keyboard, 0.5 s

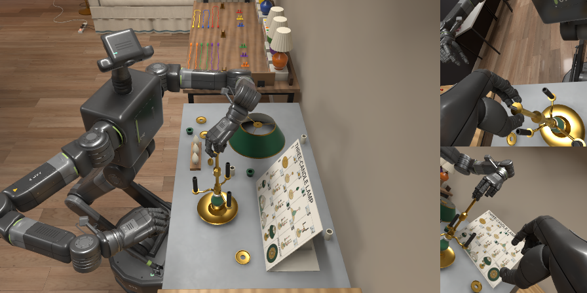R -174 857 581, 52 76 39, 61 -65 46, 28, tips 15 17 124, 15 76 126, 7 44 74, -10 41 66, -21 39 59. L -14 855 885, -2 100 0, 84 1 55, 15, tips 15 -30 124, 23 -61 126, 5 -61 125, -10 -43 56, -22 -42 51. Base. Camera 1197, 0 69 73, 100 0 0

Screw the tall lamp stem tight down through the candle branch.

R> x1 L> r1 k1 e2 x15
